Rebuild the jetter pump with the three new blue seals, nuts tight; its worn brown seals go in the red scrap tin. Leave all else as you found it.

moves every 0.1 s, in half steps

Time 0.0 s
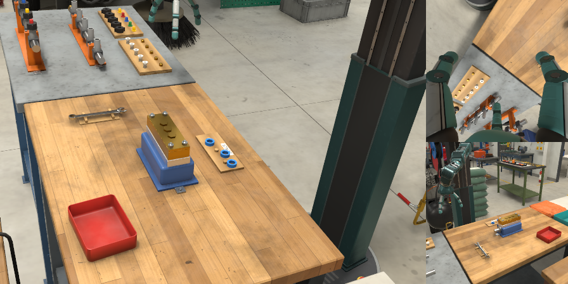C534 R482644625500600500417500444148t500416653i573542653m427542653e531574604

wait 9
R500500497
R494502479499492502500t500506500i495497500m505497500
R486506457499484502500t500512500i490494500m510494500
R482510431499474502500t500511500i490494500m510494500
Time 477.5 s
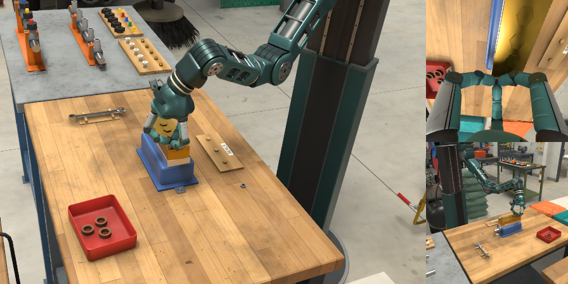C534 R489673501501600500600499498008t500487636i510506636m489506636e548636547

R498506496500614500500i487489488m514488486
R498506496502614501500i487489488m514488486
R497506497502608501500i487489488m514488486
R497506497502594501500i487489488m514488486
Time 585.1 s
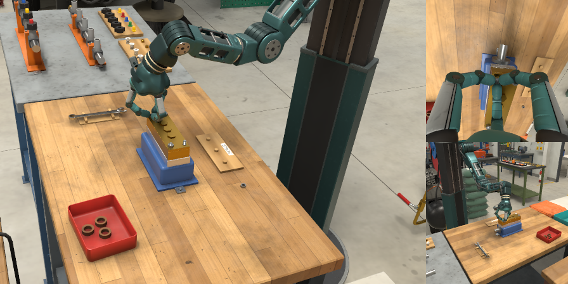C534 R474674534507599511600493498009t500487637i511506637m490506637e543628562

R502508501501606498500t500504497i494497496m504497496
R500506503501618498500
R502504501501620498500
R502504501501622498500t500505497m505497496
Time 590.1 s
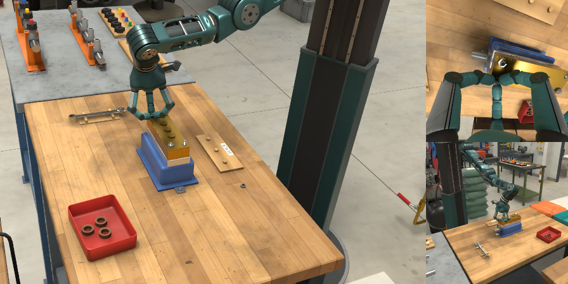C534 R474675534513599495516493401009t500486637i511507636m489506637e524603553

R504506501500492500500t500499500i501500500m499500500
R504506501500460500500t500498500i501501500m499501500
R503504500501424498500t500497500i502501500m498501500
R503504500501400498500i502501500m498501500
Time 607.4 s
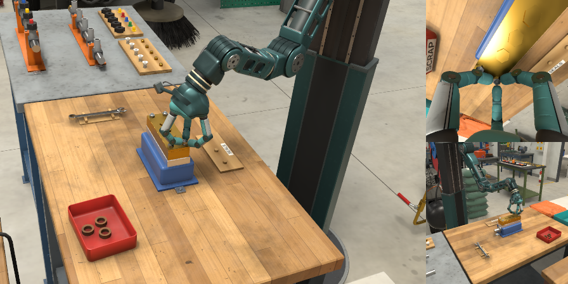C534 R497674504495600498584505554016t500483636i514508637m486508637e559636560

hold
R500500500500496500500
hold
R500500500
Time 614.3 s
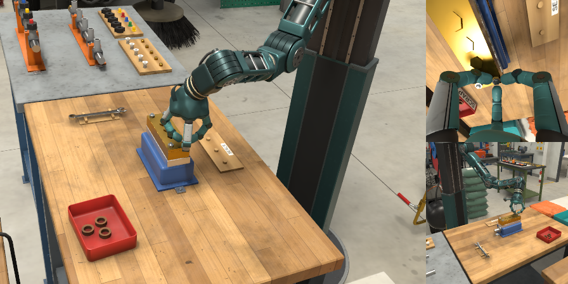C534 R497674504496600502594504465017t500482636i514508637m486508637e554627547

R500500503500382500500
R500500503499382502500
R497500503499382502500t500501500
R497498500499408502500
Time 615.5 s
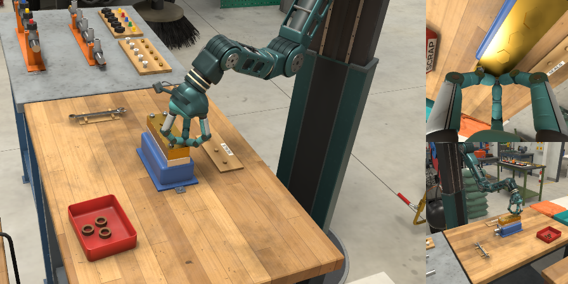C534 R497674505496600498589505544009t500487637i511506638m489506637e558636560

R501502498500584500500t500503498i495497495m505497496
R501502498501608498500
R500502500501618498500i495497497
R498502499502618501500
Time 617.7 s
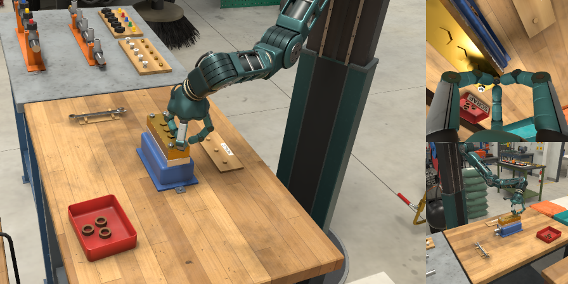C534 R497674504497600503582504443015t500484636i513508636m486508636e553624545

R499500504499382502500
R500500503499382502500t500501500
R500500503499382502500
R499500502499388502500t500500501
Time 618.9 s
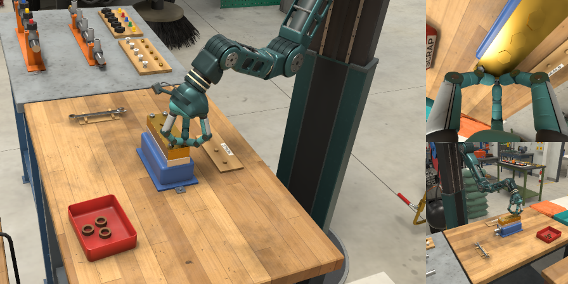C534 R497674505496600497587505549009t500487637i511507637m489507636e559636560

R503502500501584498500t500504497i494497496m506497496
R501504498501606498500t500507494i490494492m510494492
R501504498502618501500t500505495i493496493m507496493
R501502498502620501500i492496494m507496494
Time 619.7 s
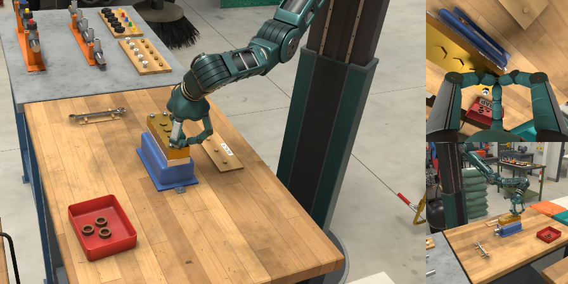C534 R497674505497600504549504413008t500488636i511506636m489506636e548616539

R498500499501574498500
R500500500501548498500t500508495i488493491m511494492
Ri488493490m511493491
Rt500509494i487493489m512493490
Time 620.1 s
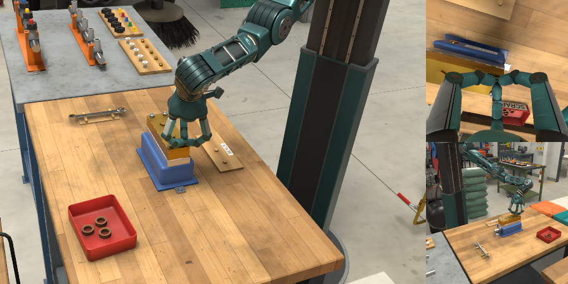C534 R497674505499600505514505401008t500488636i511506636m490506636e541604534

hold
Rt500508495i489493491m511494492
Rt500503498i495497497m504498497
R501500498500496500500t500499500i501500500m499500500
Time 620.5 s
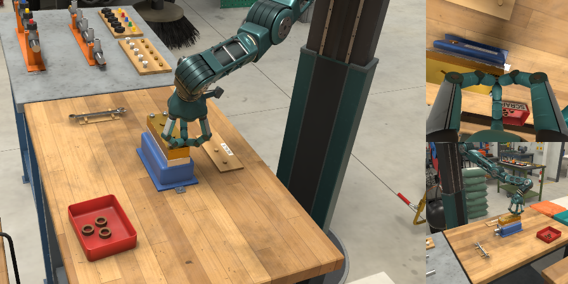C534 R497674505499600505515505401008t500487636i511506636m490506636e541604534

R501502498500474500500i501501500
R500502500500448500500t500498500i502501500m498501500
R500502500500420500500t500497500i503502500m497502500
R503502500500398500500
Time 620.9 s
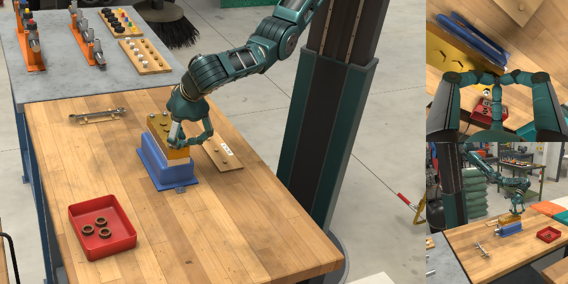C534 R497674504498600504558504418013t500484636i513507636m487507636e547615539

R502500501500386500500
R500500503500382500500
R500500503500382500500
R500500503500382500500
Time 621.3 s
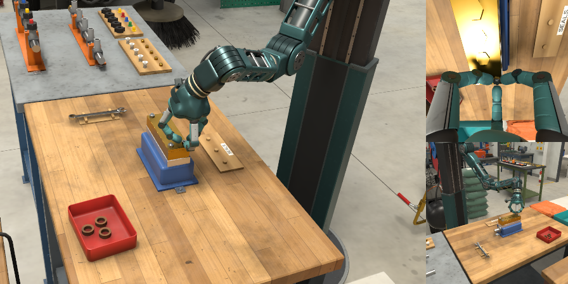C534 R497674504496600501600504493015t500484636i514508636m486508636e557631551

R500500503499382502500
R499500502499386502500
R497500500499422502500
R497500500499468502500t500500501
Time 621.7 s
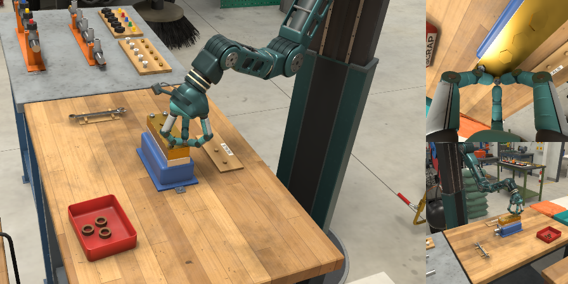C534 R497674504496600497582505557015t500484636i514508636m486508636e558636561

hold
hold
R502500501500502500500t500502500i499499500m501499501
R502502501500508500500t500505500i496498500m504498501
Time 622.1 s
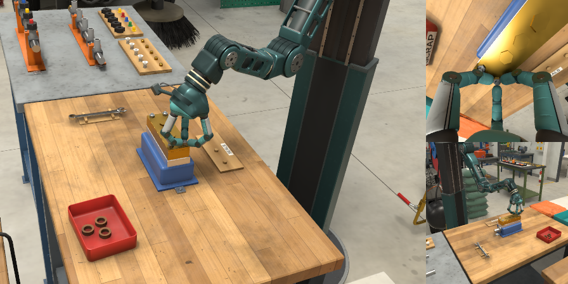C534 R497674505495600497582505557014t500485637i513508636m487508637e558637561

R500502500500528500500t500505500m504498500
R500500500501552498500t500502500i496498500m505497500
R502502501501582498500i499499499m501499499
R501504498501606498500t500503497i495497496m505497496
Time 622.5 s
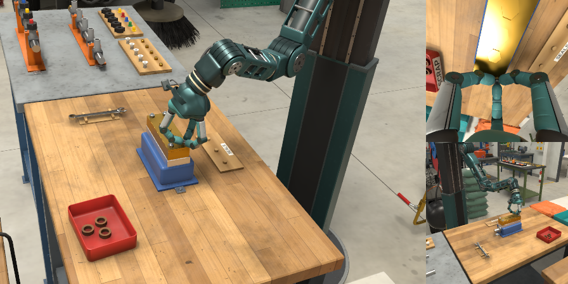C534 R497674505496600499599504513009t500487637i511507637m489506637e559635557

R501502498500616500500t500504497
R501500498500618500500t500504498
R501500498500620500500t500505498i495497497m505497497
R501500498503616500500t500505497i494496496m506496496
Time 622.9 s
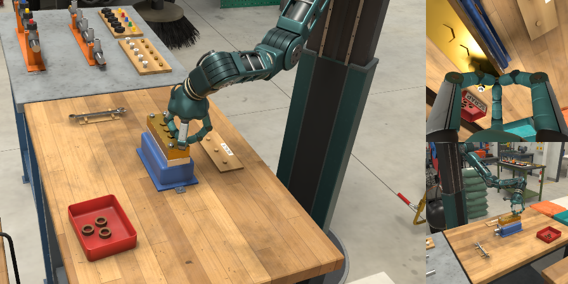C534 R497674505497600503572504431008t500487637i511506636m490506637e553624545

R500500500503602500500
R500500500500586500500t500506496i493496495m508495494
R500500500500574500500
R500500500500546500500t500507496i492495494m509494493
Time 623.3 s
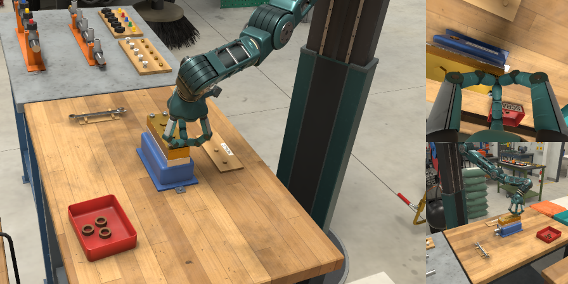C534 R497674505499600505519505402008t500488636i511506636m490506637e543607535

hold
Rt500508495i490494493m510494492
hold
Rt500506496i492495494m509495493
Rt500502499i497498498m503498498
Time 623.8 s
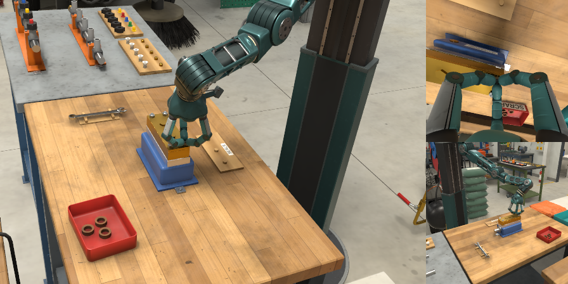C534 R497674505499600505516505401008t500488636i511506636m490506637e541604534

R501502498500494500500t500499500i501500500m499500500
R501502498500474500500t500498500i501501500m499501500
R501502498500448500500t500498500i502501500m498501500
R503502500499420502500t500497500i503502500m497502500
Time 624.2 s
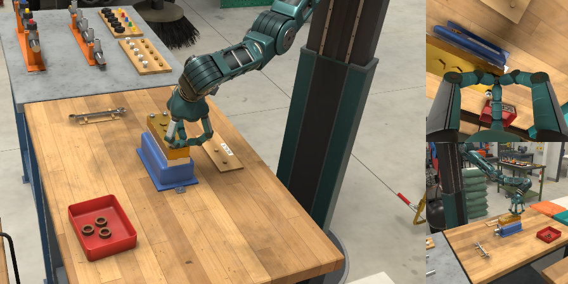C534 R497674504498600504542505410011t500486636i512507636m488507637e545611537

R502502501499402504500
R502502501499390504500t500498500
R500500503499382504500
R500500503497382503500
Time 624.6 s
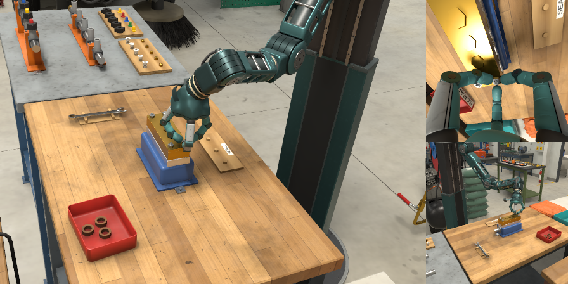C534 R497674504494600500596505471016t500483636i514508636m486508637e556629549

R499500504497382503500
R497500503497382503500t500501500
R499500502496386502500
R497500500497422500500
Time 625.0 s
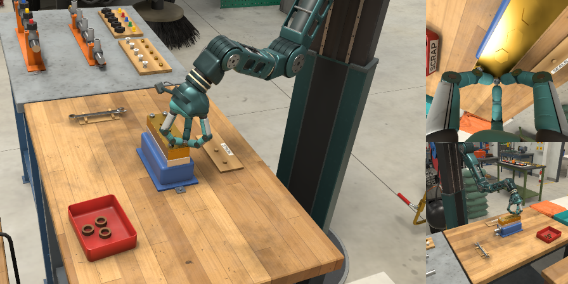C534 R497674505496600493585507552016t500484636i514508636m486508637e559637561

R497500500499468502500
hold
hold
R502502501t500501500i499499500m502499500
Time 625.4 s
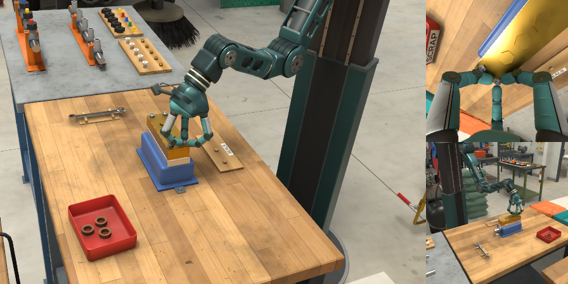C534 R497674504496600492581508558015t500484636i514508636m486508637e559637563

R502502501500508500500t500505500i496498500m505497500
R502502501500532500500
R502502501501560498500t500505500i496498500m505497500
R503502500501588498500t500503498i496497497m505497496
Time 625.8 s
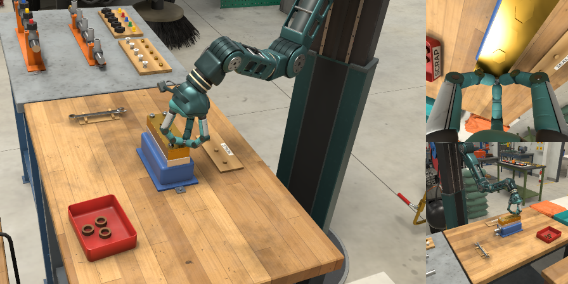C534 R497674505494600494595507529009t500487637i511507637m489506638e560637561

R503502500501608498500t500503497
R501504498500618500500
R501502498500620500500
R501502498500618500500
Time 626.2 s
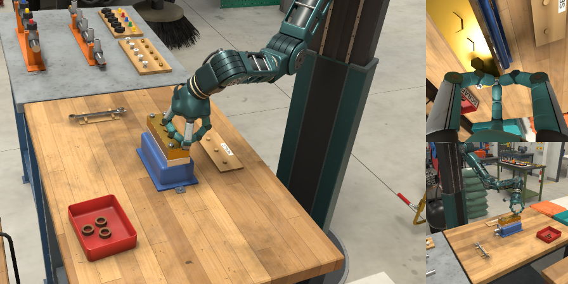C534 R497674504492600499583507445009t500487636i511506636m490506636e557629549

R501502498503616500500t500504498i495497497m506497496
R500500500503600500500t500505497i494497496
R500500500501582498500m507496495
R501500498500574500500t500506497i493496495m508495494
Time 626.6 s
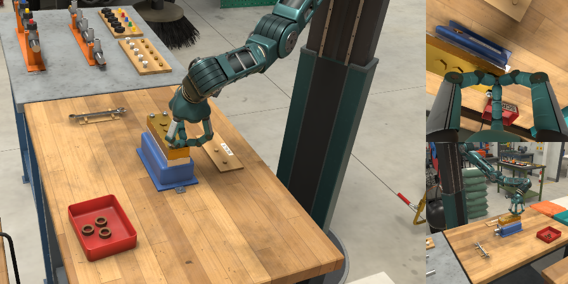C534 R497674505494600506527507404008t500487636i511506636m490506636e547613537

R502500501500550500500
Rt500506496i492495494m509494493
hold
Rt500507495i491495493m510494492
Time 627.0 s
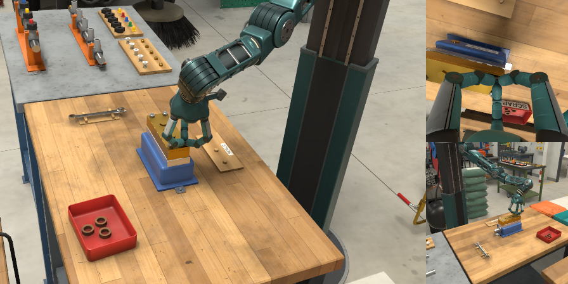C534 R497674505494600507512507401008t500487636i511506636m490506636e543605534

Ri492495494m509494493
Rt500503498i497498497m504498497
R502502501500496500500t500499500i501500500m499500500
R503502500500474500500
R503502500500448500500t500497500i502501500m498501500
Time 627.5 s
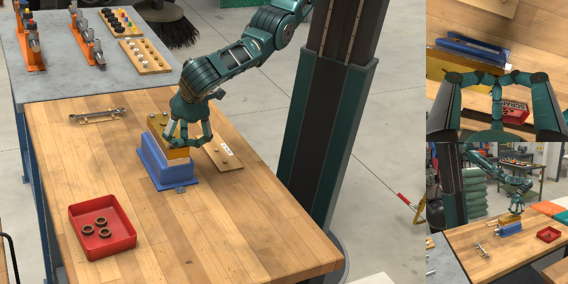C534 R497674505494600506520507402009t500487636i511506636m489506636e544609535

R503502500500420500500t500497500i503502500m498501500
R500502500502398501500i502501500m498501500
R499500502500386503500
R500498503500382503500t500499500
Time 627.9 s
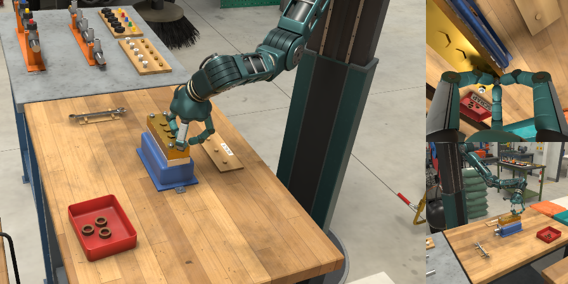C534 R497675504492600501579507439014t500484636i513508636m487508637e555626546

R500500503500382503500
R499500502497382503500t500500501
R499500502497384503500
R499500502499386502500
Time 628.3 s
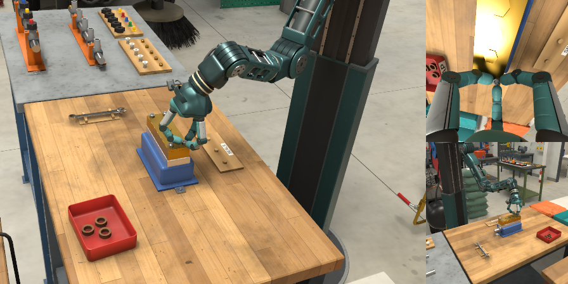C534 R497675504493600493597508523015t500483636i513508636m487508637e561637560

R497498500499416502500i501500501
R497500500499462502500
hold
hold
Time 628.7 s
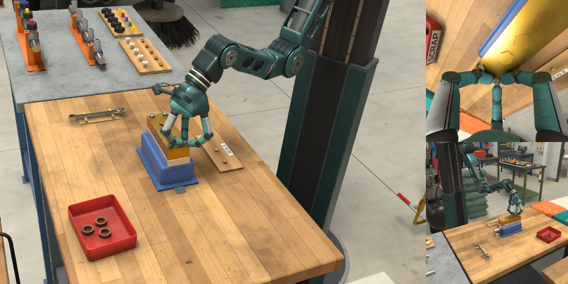C534 R497674504495599490581510557015t500484637i514508636m487508637e560638564

Rt500501500i499500500m501500500
Rt500505500i496497500m504497500
R500500500500506500500t500505500
R500502500500530500500t500505500i495497500m505497500
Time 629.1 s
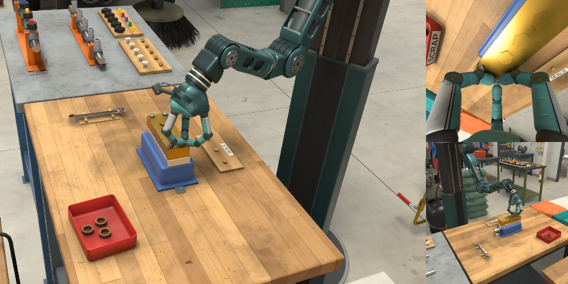C534 R497674505495599490582510556009t500487637i511507637m489506637e560638564

R502502501500556500500t500504497i494497496m505497496
R503502500501584498500t500513489i483490484m517490484
R501504498501608498500t500520481i475485471m525485471
R501504498500618500500t500522480i472484467m528484467
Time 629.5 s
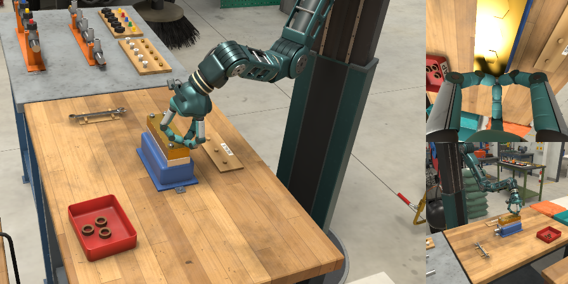C534 R497674505491599495600509500008t500488636i511506637m490506637e560635557

R501502498500620500500t500522480
R501502498500618500500
R500502497503614500500
R501502498503596500500
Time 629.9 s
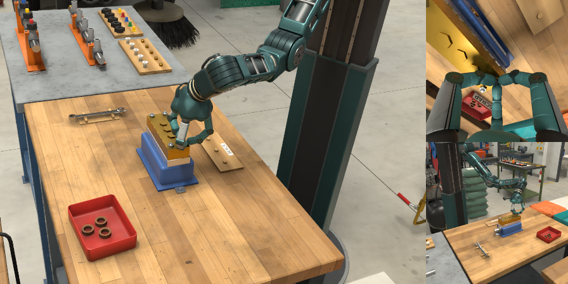C534 R497674505490599504563509423007t500488636i511506637m490506637e553622542

R501502498500576500500
R500502497498566499500
R500502500498554499500
R500502500500528500500
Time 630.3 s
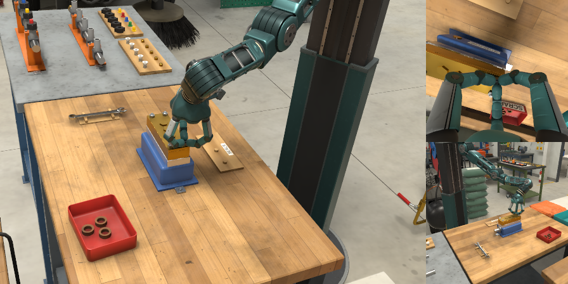C534 R497674505493599508517509402007t500488636i511506637m490506637e544607534

hold
hold
Rt500519483i475486472m525485472
Rt500509494i488493490m513493490
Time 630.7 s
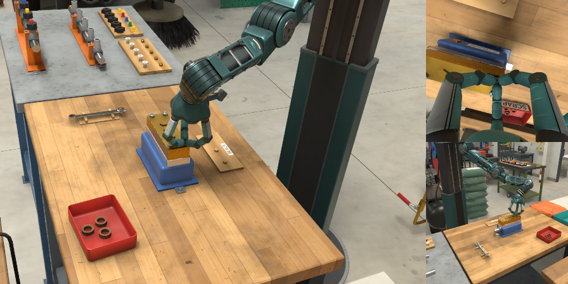C534 R497674505493599509514509401007t500488636i510506637m490506637e543605533

R500502500501496498500t500499500i499500500m501500500
R501502498500492500500i501500500m499500500
R501502498500472500500t500498500i502501500m498501500
R502502501500446500500t500497500i503501500m497501500
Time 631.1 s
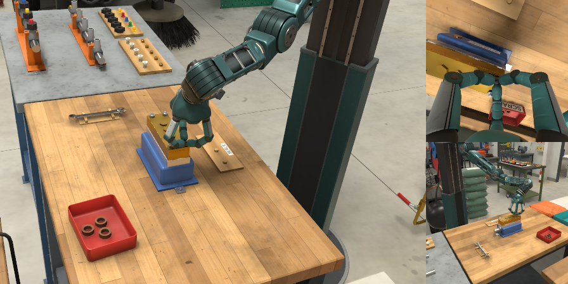C534 R497674504492599508529510405010t500486636i512507637m488507637e545609535

R502502501500422500500t500496500i503502500m497502500
R502502501500404500500
R500500500500394500500
R500498503499386502500
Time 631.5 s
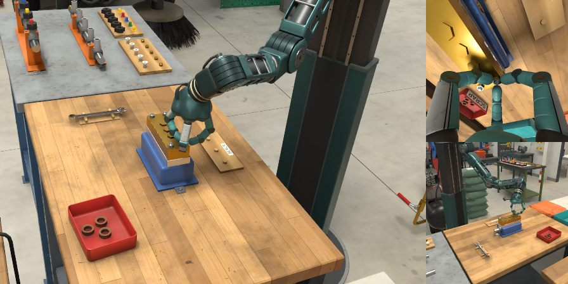C534 R497675504490599500585509448017t500483636i514508637m486508637e555626546

R499500504499382502500t500501500
R499500504500382500500
R499500502500384500500
R499500502499388502500
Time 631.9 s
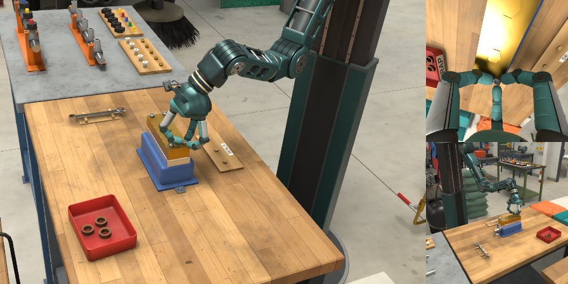C534 R497675504493599492594509533016t500484636i514508637m486508637e560637560

R497500500499418502500
R497500500499462502500
hold
hold
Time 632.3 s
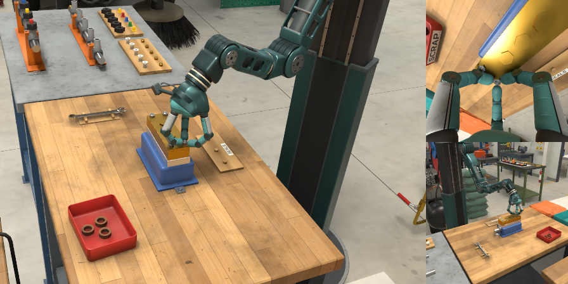C534 R497674504495599490581510557016t500484636i514508637m486508637e560638564

R502502501t500503500i497498499m503498499
R502502501501506498500t500505500i495497499m505497499
R500502500501530498500
R500500500500556500500t500499500i498499500m504498500
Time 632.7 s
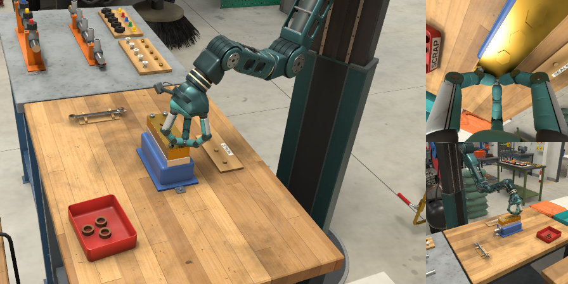C534 R497674505494599491589509544009t500487637i511507637m489506637e560638563

R503502500500584500500t500502498i495497496m504498497
R503504500501608498500
R501502498500618500500t500504498i496498497
R500502497500618500500
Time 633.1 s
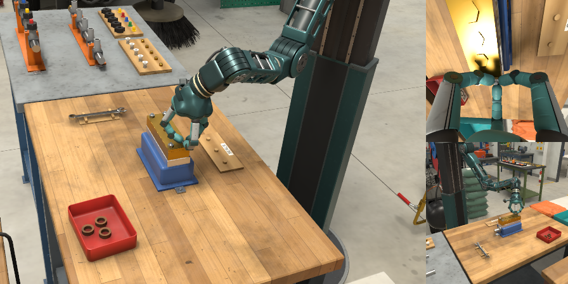C534 R497675505490599497594509466009t500486636i511506636m489506636e559633554

R500502497500618500500
R500502497502614501500
R501502498503596500500
R501502498501576498500
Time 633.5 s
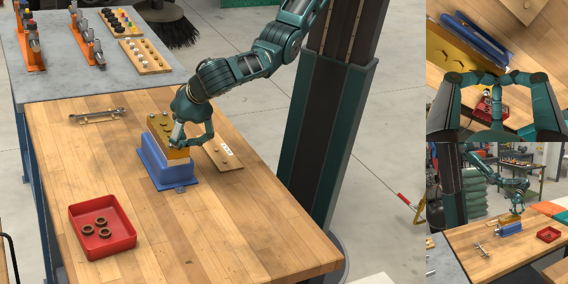C534 R497675505491599506543510410009t500487636i511506636m489506636e550618539

R498502499498564499500
R500500500498552499500
R500500500500530500500
hold
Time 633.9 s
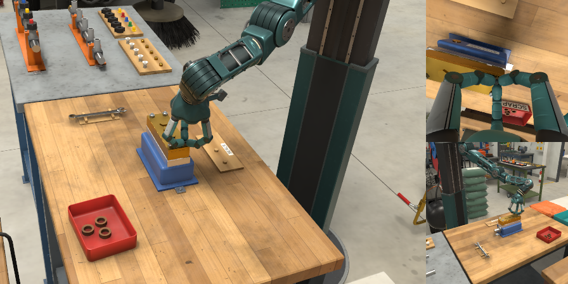C534 R497674505493599509513510401008t500487636i511506636m489506636e543604533

Ri496497497m505496496
hold
Rt500502499i497498498m504498497
R500502500500498500500t500501500i499500500m501500500
R501502498500486500500t500499500i501500500m499500500
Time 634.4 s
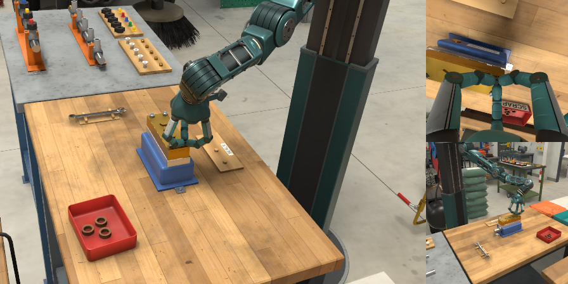C534 R497674505493599509515510402008t500487636i511506636m489506636e543604533

R501504498500462500500t500498500i502501500m498501500
R500504500500438500500t500497500i503501500m497501500
R502502501500416500500
R502500501502402501500
